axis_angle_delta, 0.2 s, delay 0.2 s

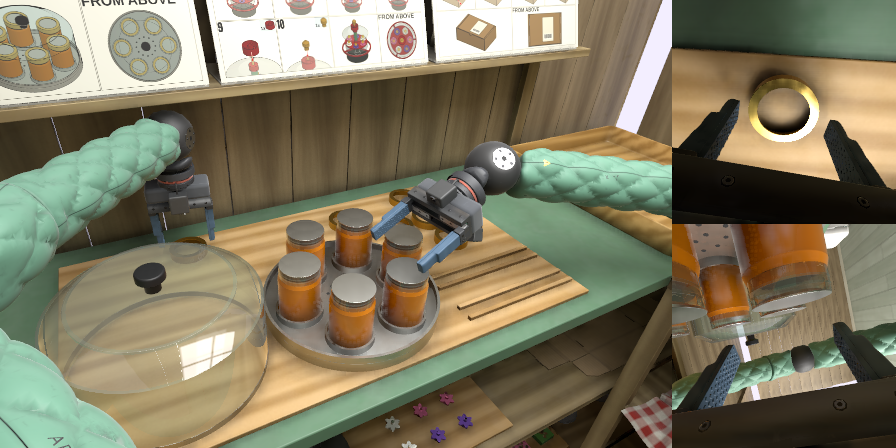R 642 -18 164, -16 91 -37, -99 -17 0, 92. L 978 247 49, 0 0 -100, -17 -99 0, 84. Base. Camera 191 332 559, 75 -39 -54, -45 -89 3

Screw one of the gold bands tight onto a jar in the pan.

right position: 0.0 0.2 -0.1
left position: 0.1 0.1 0.0
